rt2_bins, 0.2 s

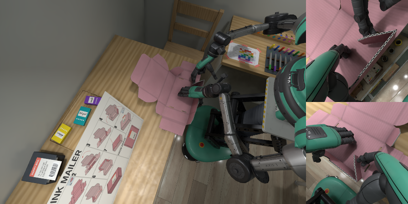R 333 -94 867, -50 41 -76, 86 32 -39, 96, tips 15 -12 123, 24 107 123, 6 107 125, -10 40 66, -22 39 60. L 350 22 815, -15 13 -98, -95 25 18, 96, tips 0 0 121, 21 -130 106, 6 -121 109, -13 -131 105, -31 -124 85. Base. Camera 472 417 1570, 11 -36 -93, -93 -36 2

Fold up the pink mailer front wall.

0 136 114 129 147 145 100 0 128 128 128 127 125 129 128 128 128 128 128 128 128 128 128 128 128 128 128 128 128 1 128 128 128 128 128 128 128 128 128 128 128 128 128 128 128 128 128 128
